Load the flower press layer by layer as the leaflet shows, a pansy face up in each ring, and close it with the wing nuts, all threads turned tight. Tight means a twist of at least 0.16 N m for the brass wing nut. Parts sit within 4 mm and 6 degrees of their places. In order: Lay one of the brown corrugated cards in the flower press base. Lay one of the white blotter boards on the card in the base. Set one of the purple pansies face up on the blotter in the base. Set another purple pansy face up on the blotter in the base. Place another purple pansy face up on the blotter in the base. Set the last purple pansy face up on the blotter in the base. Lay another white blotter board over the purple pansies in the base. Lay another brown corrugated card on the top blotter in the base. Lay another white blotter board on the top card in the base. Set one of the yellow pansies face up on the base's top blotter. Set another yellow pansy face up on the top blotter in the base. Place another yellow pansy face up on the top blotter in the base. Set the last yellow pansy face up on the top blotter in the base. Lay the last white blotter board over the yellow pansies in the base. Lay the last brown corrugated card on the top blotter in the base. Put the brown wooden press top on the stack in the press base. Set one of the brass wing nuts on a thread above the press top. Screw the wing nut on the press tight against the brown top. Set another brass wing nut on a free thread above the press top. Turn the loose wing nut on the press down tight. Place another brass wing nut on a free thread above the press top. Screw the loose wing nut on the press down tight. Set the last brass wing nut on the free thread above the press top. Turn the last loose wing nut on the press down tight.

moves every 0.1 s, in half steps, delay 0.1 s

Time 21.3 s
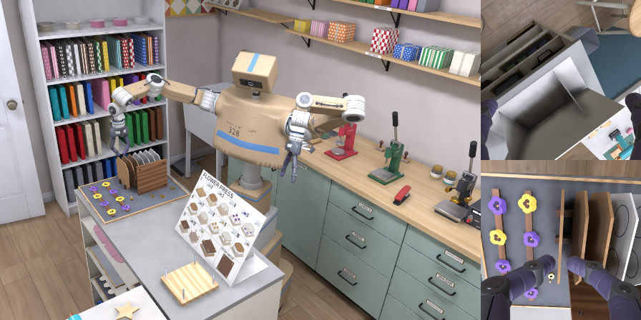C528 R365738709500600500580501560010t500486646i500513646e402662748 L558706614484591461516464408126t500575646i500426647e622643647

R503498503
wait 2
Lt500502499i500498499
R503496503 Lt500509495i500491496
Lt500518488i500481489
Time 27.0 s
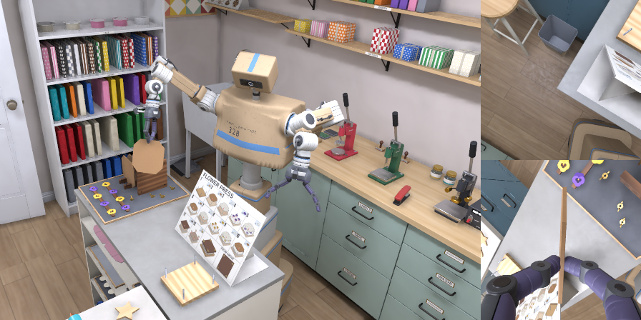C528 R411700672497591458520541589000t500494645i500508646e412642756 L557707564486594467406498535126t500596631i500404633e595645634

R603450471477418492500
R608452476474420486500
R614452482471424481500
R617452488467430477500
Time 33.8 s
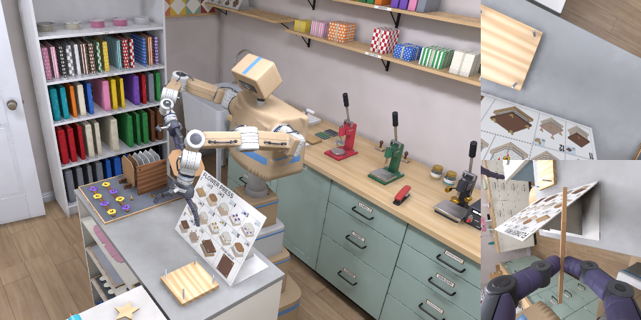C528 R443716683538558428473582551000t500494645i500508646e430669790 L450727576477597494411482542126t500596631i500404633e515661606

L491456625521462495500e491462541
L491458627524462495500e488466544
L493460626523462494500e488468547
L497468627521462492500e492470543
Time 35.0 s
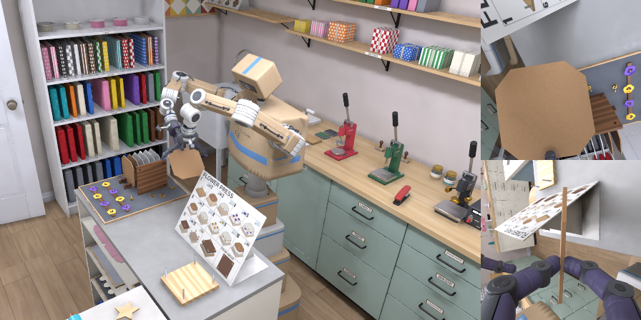C528 R443716683538557428473582551000t500494645i500508646e430669790 L450712656487597519408496460126t500596631i500404633e513644625

L509498539506490497500
L506498517504496498500
hold
hold
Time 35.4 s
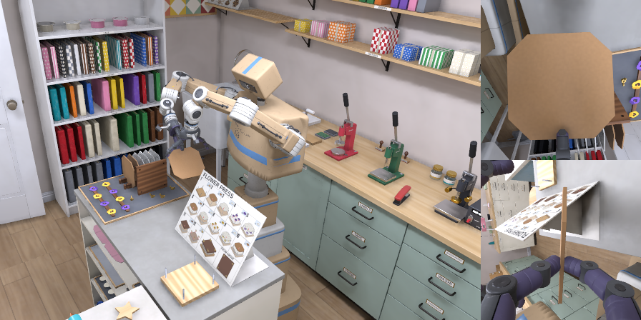C528 R443716683538557428473582551000t500494645i500508646e430669790 L452712666488597522412500452126t500596631i500404633e512644627

hold
hold
hold
R504496498 L506498497
R506496497
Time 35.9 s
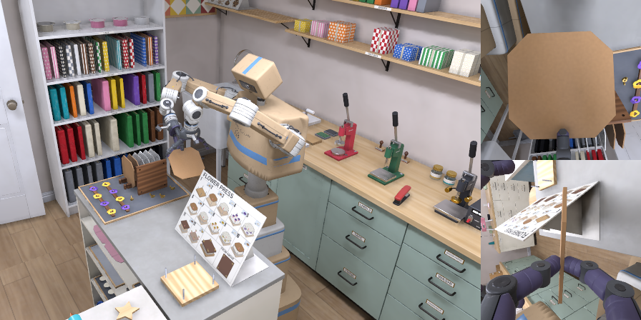C528 R443716683538557428473582551000t500494645i500508646e430669790 L452712666488597523412500453126t500596631i500404633e512644627

hold
hold
hold
L504506501t500497503i500504502
Rt500514493i500477488 L503518503
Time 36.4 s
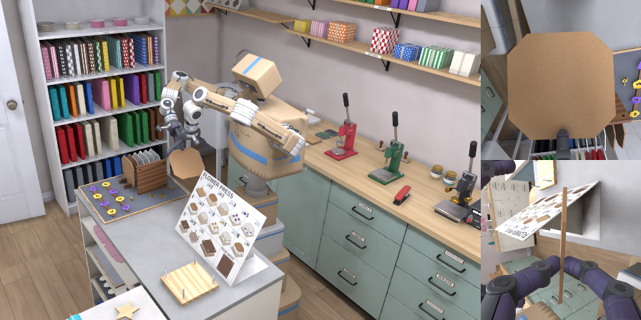C528 R443715683538557428473582551000t500494645i500508646e430669790 L452712666488597523412500453126t500596631i500404633e512644627

L499534507501500501500t500499501i500501500
L497546511t500497502i500506504
L497550511t500501500i500501500
L497546511501500501500t500496503i500507504
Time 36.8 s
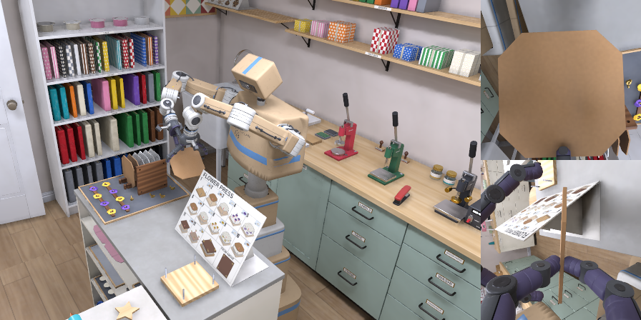C528 R443715683538557428473582551000t500493646i500508646e430669790 L451721668488597523412500453126t500593634i500409635e510648625

L500530506t500500501i500499499
L503514503
hold
L503498500
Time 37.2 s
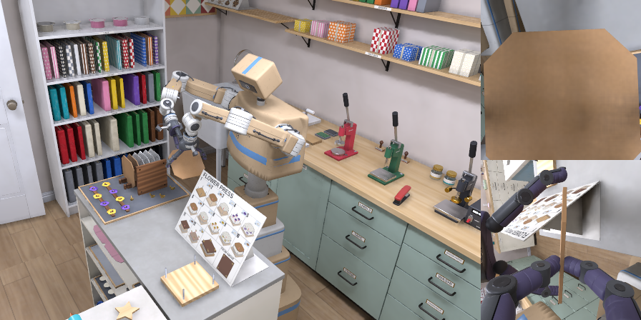C528 R443715683538557428473582551000t500493646i500508646e430669790 L450726670487596524412500453126t500592635i500409635e507653624

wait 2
Lt500491506i500505504
Lt500485510i500511508
Lt500485509i500511508
Lt500488506i500512507
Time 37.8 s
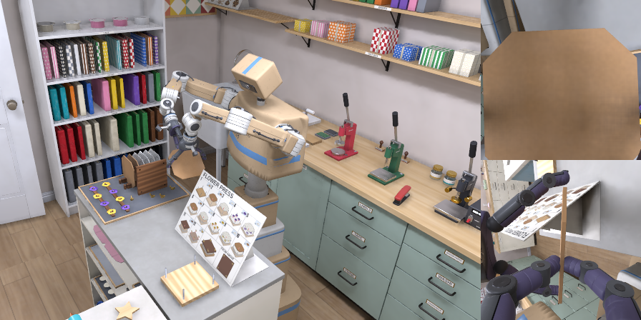C528 R443715683538557428473582551000t500493646i500508646e430669790 L450726670487596524412500453126t500585640i500413638e507653624

Lt500501499i500502501
Lt500498500i500507502
Li500507503
Lt500494502i500507503
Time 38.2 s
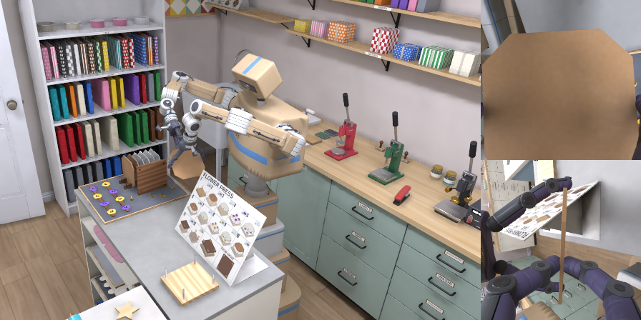C528 R443715683538557428473582551000t500493646i500508646e430669790 L450726670487596524412500453126t500581642i500417641e507653624

Lt500494503
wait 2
Rt500507497i500488495
Rt500501500i500499500
Rt500498500i500502500
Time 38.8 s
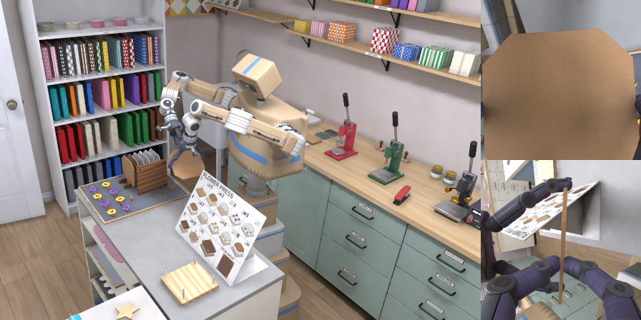C528 R443715683538557428473582551000t500493646i500509646e430669790 L450726670487596524412500453126t500580643i500417641e507653624

Rt500496500i500504500
Rt500497499
hold
Rt500498500
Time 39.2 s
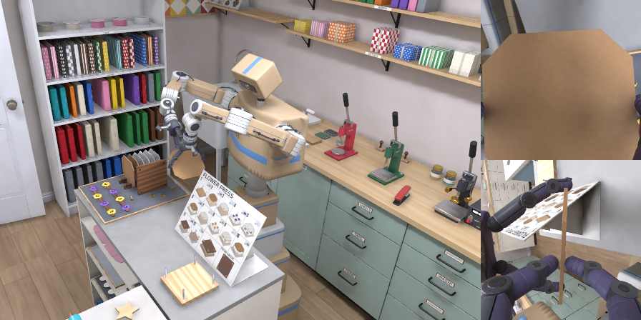C528 R443715683538557428473582551006t500489646i500512646e430669790 L450726670487596524412500453126t500580643i500417641e507653624

Rt500498500
R504496501
R502492504
R496486513
R488480524501500499500 L504498498
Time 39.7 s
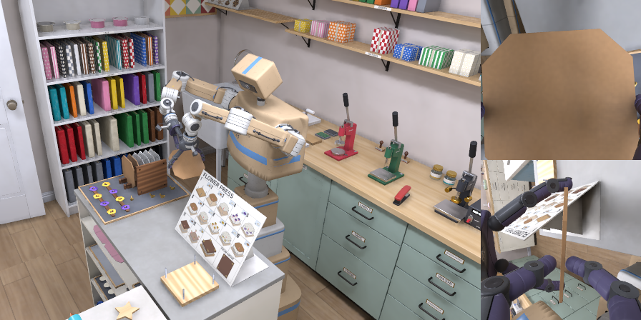C528 R443714684538557428473582551009t500487646i500512646e430669791 L450726670487596524412500453126t500580643i500417641e507653624

R478480540508506497500 L500498492499502504500
R466486553521514492500t500499500 L494496477496506510500
R457502562535524489500 L488494458493512519500
R449522568551536485500e513460498 L479492438489520529500
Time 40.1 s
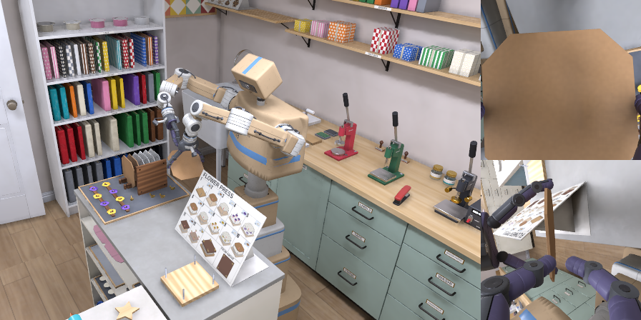C528 R437712693536563431480578560009t500487646i500513646e432667796 L449726667484596522411495456126t500580643i500417641e508653623

R443536571559548482500e511456483 L473490424484524534500
R441540571562554485500 L471488414481526537500
R439544575563558489500 L474484409480526539500
R439546575561562492500 L480482408477524539500
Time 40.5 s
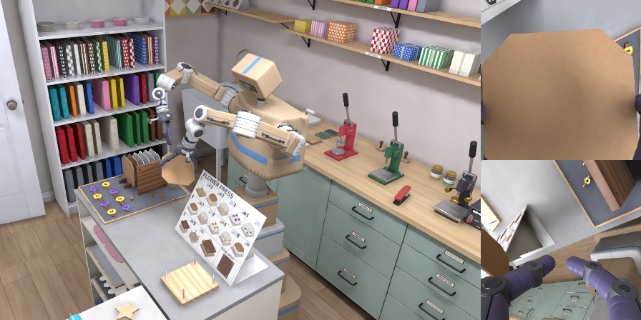C528 R424721709524583450515548587010t500486646i500513646e435659795 L442725650464592517409468474126t500580643i500417641e514651613

R439548575558566497500 L485480406473524540500
R437548575557568504500 L491480405470524540500
R442544569551564507500 L499480408468520536500
R449542562545560510500 L505478408465518536500e558508456
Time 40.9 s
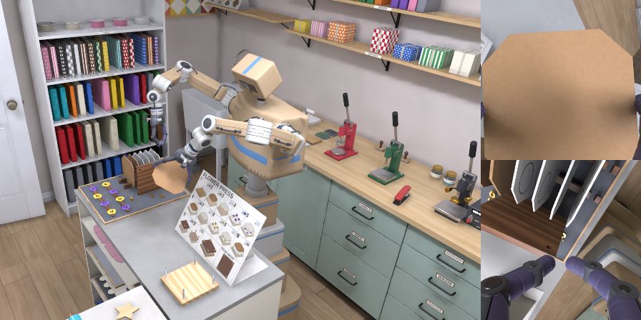C528 R410731725510597479557512581010t500486646i500513646e435655787 L437721630441580508419441499126t500580643i500417641e526652601

R460532550536548512500 L508482411465516530500
R475520534524532509500 L512494415466512521500
R486512520513520507500 L512514418471512511500
R495504509 L510534423476510496500
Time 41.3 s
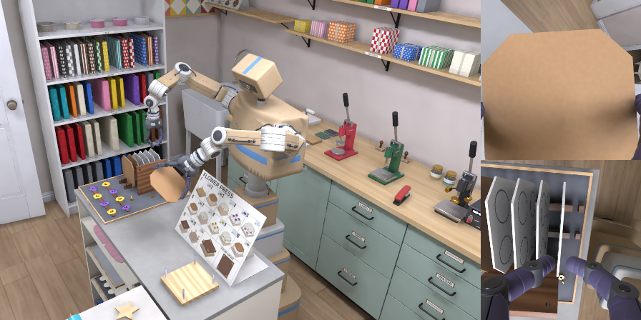C528 R402738735501600499579500561010t500486646i500513646e433656779 L438718611427568497433430524126t500580643i500417641e538655592

L511548425480510486500i500506502
L511556428481510479500
L515560429483508478500e479530496
L518558432483510478500e480536495
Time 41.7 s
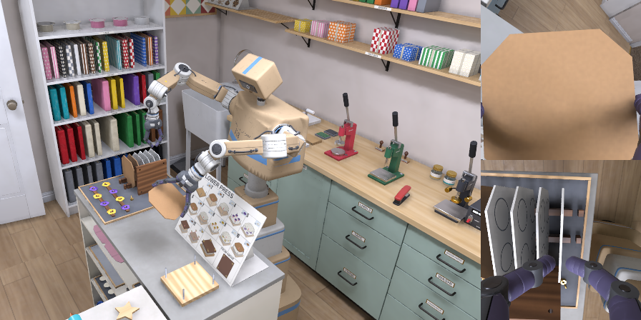C528 R401738736500600500580500559010t500486646i500513646e433656779 L440730594434575492429442539126t500580643i500416640e539660589

L524558429483512478500e483536495
L527552429484512479500
L531552427484512476500
L535550426484514476500e480530500
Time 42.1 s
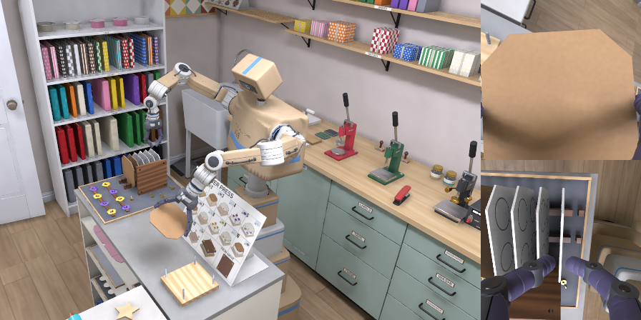C528 R401738736500600500580501559010t500486646i500513646e433656779 L445743578446583488425459552126t500580643i500416640e537666588

L538544428484516479500e484530499
L545544427484518479500e484532499
L545538430484518479500e482530502
L549536425485520478500e476532505
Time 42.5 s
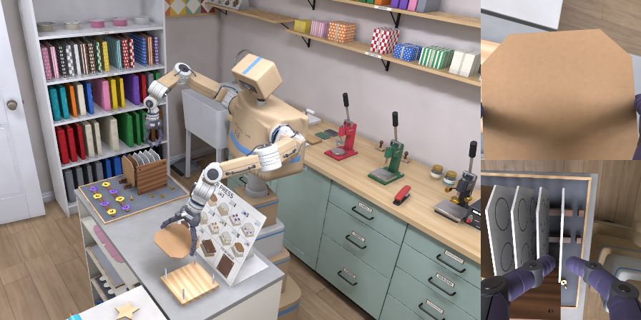C528 R401738736500600500580501559010t500486646i500513646e433656779 L453753562459590484427478565126t500580643i500416640e534672587

R503498503 L549532428485520478500e473532508
L547530437485520481500e476532508
L541528448488518483500
L532526464491512489500
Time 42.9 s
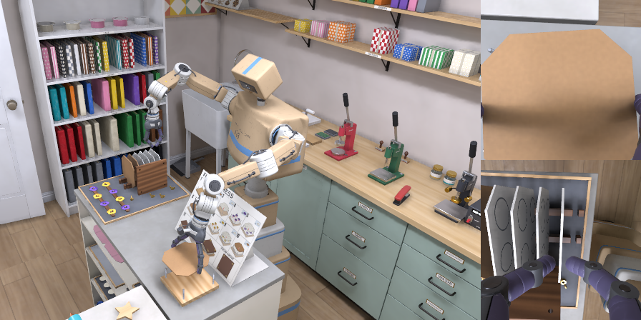C528 R401738736500600500580501559010t500486646i500513646e433656779 L463761547470593481436495577126t500580643i500416640e531678588

L521522478493506493500
L510516493496502496500
L504508501
hold
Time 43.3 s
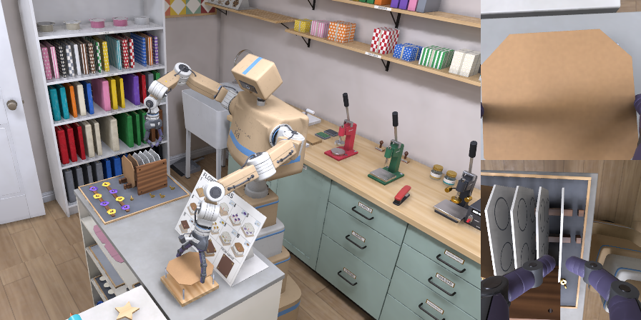C528 R401738736500600500580501559010t500486646i500513646e433656779 L466766543474594479439501579126t500580643i500416640e529681589

hold
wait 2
L502496504
R502500504 L502496507i500507504
L502496507
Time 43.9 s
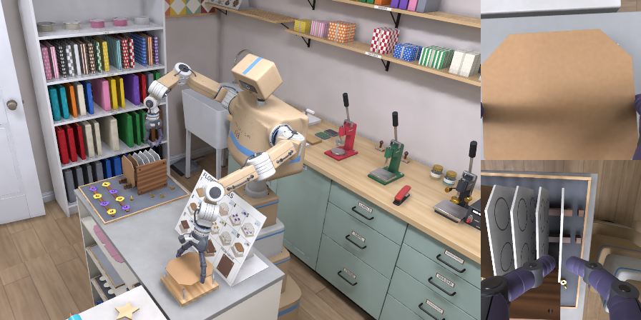C528 R401738736500600500580501559010t500486646i500513646e433656779 L466766543474594479439501579126t500580643i500416640e529682589

hold
hold
hold
R503504503
R503512503 L502498504500502503500
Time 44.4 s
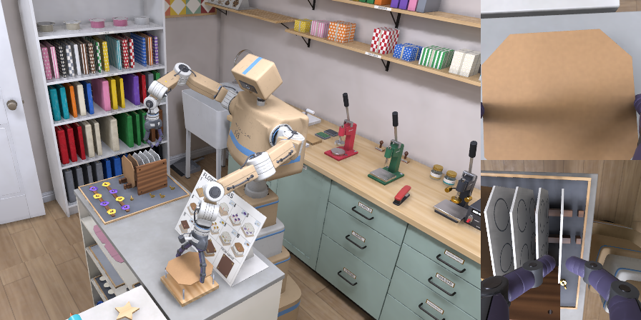C528 R401739736500600500580501559010t500486646i500513646e433656779 L466766543474594479439501579126t500580643i500416641e529681589

R503522503 L503502506
R503532503501500499500 L503510506500502503500
R503536503 L500522506499502501500
R501532501 L502532504499502501500
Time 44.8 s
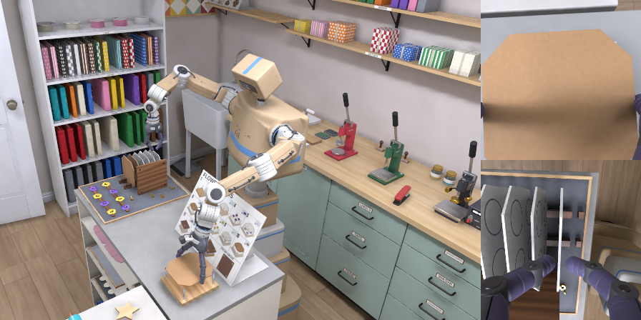C528 R401744736500600500580499559010t500486646i500513646e432659779 L466768544472594479440500580126t500580643i500416641e530682588

R501520501 L502540504
R503510503 L504542504
R503502503e500498492 L503536503
L503526503
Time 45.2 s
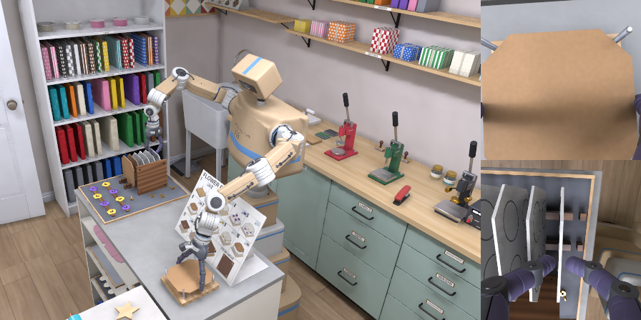C528 R401749736500600500580499560010t500486646i500513646e431661779 L466778544471593479441500581126t500580643i500416641e528689589

L503516503
hold
L503498503
hold
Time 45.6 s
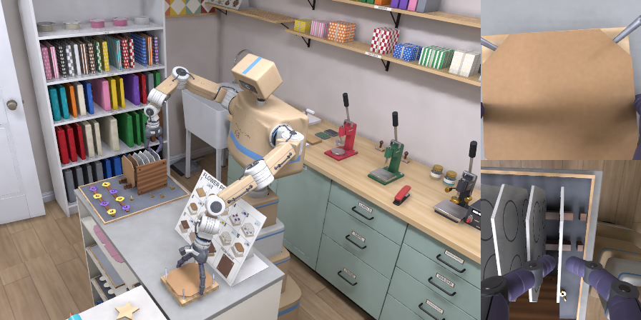C528 R401749736500600500580500560010t500486646i500513646e431661779 L466780544471593479441500581126t500580643i500416641e528691589

hold
Rt500504500i500496500 Lt500498501i500503502
Lt500499500i500500501
Lt500502498i500498498
Rt500504500i500496500 Lt500504497i500496497
Ri500496500 Lt500513491i500489492
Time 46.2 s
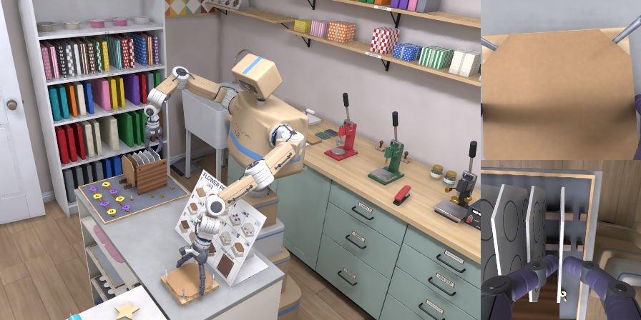C528 R401749736500600500580500560002t500490646i500509646e431661779 L466780544471593479441500581126t500581642i500415640e528691589

Rt500504500i500496500 Lt500514490i500488492
Rt500504498i500492496 Li500492495
Rt500510495i500484492 Li500497498
Rt500514492i500477487
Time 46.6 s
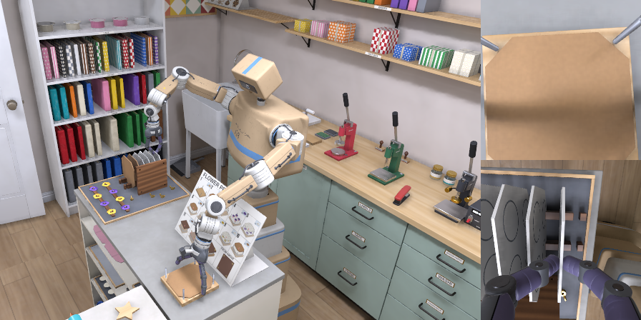C528 R401749736500600500580500560000t500492646i500507647e431661779 L466780544471593479441500581126t500595632i500404633e528691589

Ri500479488
R503494503t500515493i500478488
R503488503
R501476501
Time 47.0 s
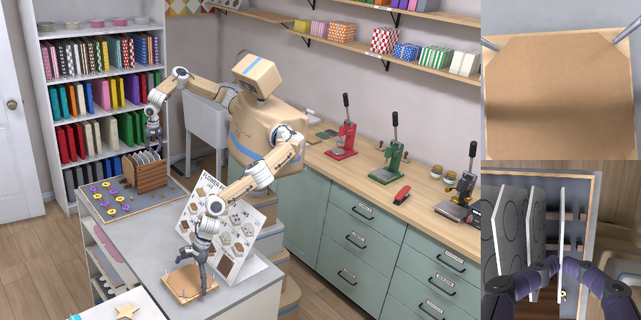C528 R401748736500600500580500560000t500493645i500506646e431661779 L466780544471593479441500581126t500596631i500404633e528691589

R503462500 L503494503
R504446501 L503484503
R506438503 L503470503
R518436498496494499500 L500450508501498501500
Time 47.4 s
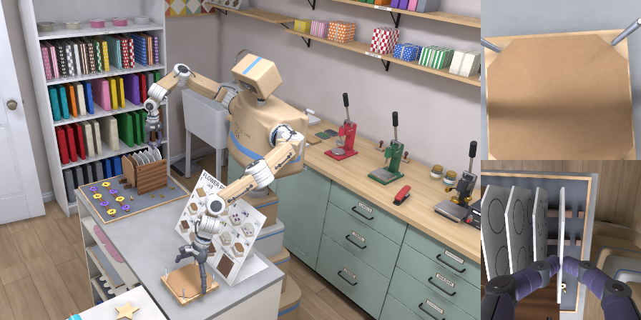C528 R402738736500600500580500560000t500493645i500507646e433655779 L465778543471593479441500581126t500596631i500404633e528689589

R539446494491486497500e520464517 L496430518506492500500
R568456490486476495500e522468535 L487416534513480501500
R594468485479466491500e518486556 L476408551521468501500
R613476478471458489500 L465406566528456499500
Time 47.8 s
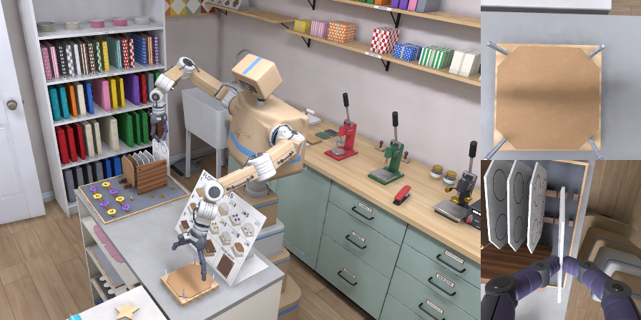C528 R412729733503600492572503569000t500493645i500507646e437650784 L463764548472594482433494574126t500596631i500404633e529682588

R618480469466452492500 L456404577534444499500
R611480457460446492500 L455408590537438496500
R602478443455440495500 L458412598538436495500
R586478427448438500500 L461416607537436494500
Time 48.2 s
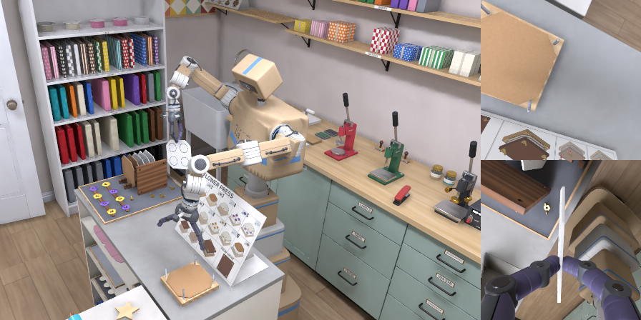C528 R438725723515593468538525589000t500493645i500507646e439654800 L453743567478598497408481533126t500596631i500404633e512673604

R570476415442438503500 L470422615535434492500e462460563
R547474404439440508500 L483434622534436488500e488446541
R525476393438444513500 L490442623532440487500e499444533
R501478392439452514500 L493446623528448485500e503446531
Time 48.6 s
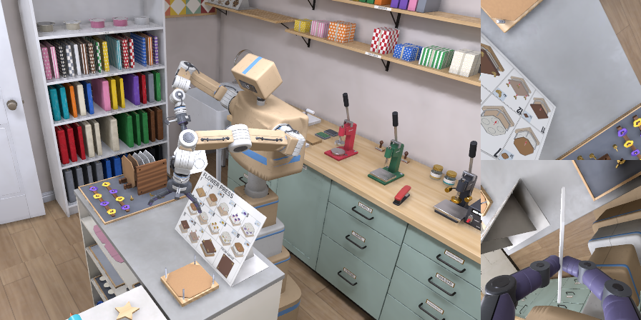C528 R448720703529576443497561579000t500493645i500507646e435661799 L447728591484598511402485484126t500596631i500404633e508662614

R481480399445460514500 L493446626524456487500e502452532
R474486417455470512500 L496448632520464488500e506456528
R480490445468482511500 L501456632515474493500e509466520
R491494469480490506500 L510464634511482494500e514470511
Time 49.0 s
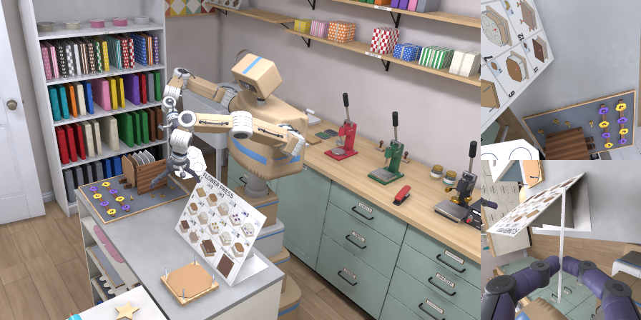C528 R444717686538561430476579556000t500493645i500507646e431666793 L445719614487597519409496459126t500596631i500404633e509654619

R497496486 L517474635507490496500e517470508
R501498496 L521482637e513476510
L523486635e502488516
R501498499499502501500 L521488628503500500500
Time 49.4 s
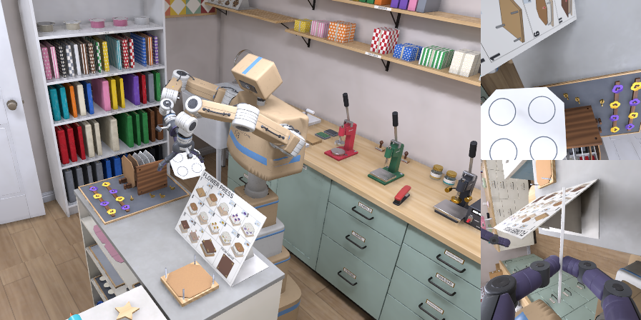C528 R443716684539558428473582551000t500493645i500507646e430668790 L448714642488597521412499453126t500596631i500404633e513647620

L519490613
L517492586
L514494558
L509496531
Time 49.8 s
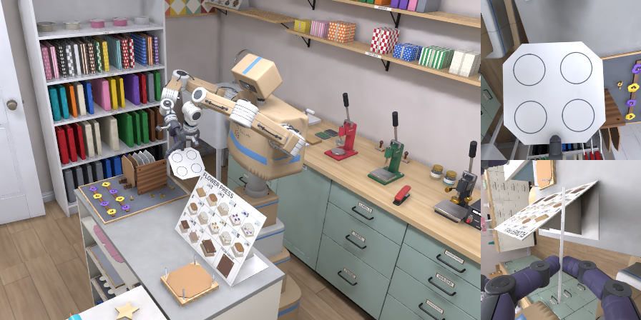C528 R443716684538557428473582551000t500493645i500507646e430668790 L452712664487597521412499452126t500596631i500404633e512645625

L506498511503500500500
hold
hold
hold
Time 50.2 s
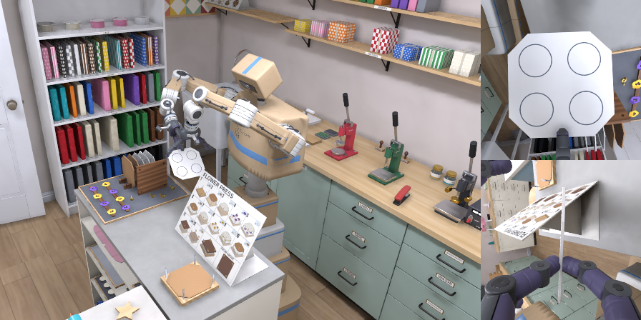C528 R443716683538557428473582551000t500493645i500507646e430668790 L452712666488597522412500452126t500596631i500404633e511645626

R504496501
hold
L506500497
L507500496
hold
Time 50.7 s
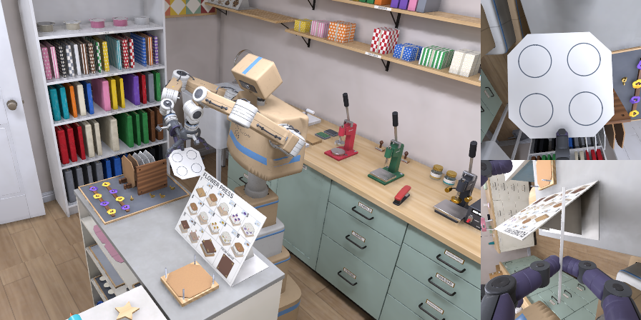C528 R443716684538557428473582551000t500493645i500507646e430668791 L452712666488597523412500452126t500596631i500404633e511645626

hold
hold
L503504500
L503510503t500496503i500506504
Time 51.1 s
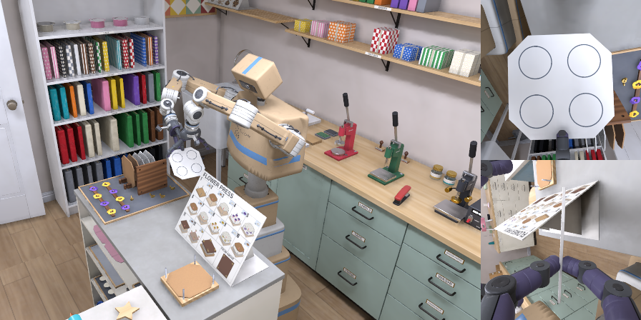C528 R443716684538557428473582551000t500493645i500507646e430668791 L452712666488597523412500452126t500596631i500404633e511646626

L500522506i500504502
L499532510501500501500i500505503
L497542511t500492505i500513507
L497546511501500501500t500497502i500504502
